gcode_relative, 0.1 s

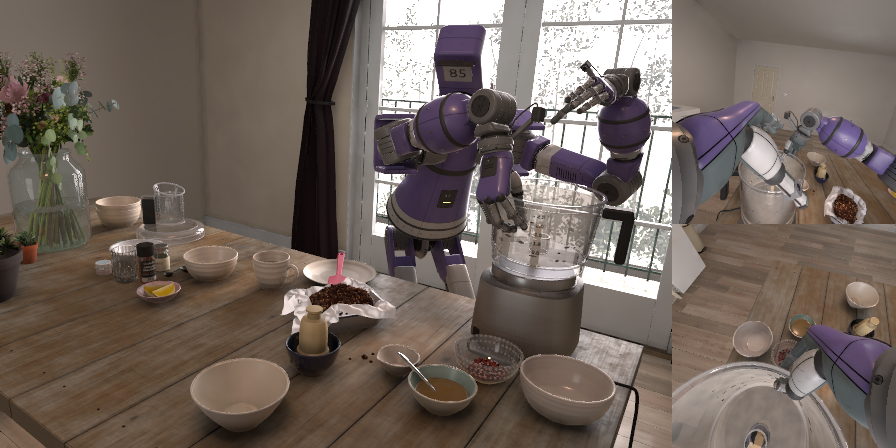R 709 -120 279, 1 55 -83, 59 -68 -44, 0, tips 16 37 124, 22 50 125, 1 53 126, -12 49 121. L 510 60 474, 3 -80 -59, -87 27 -41, 96, tips 15 12 123, 21 -106 124, 4 -106 125, -13 -107 122. Camera 1591 -619 539, -95 16 -28, 16 99 3

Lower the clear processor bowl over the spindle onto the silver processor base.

T1 G91 G1 X1.2 Y-0.6 Z-0.4 A0.0 B0.0 C0.0 S0.0
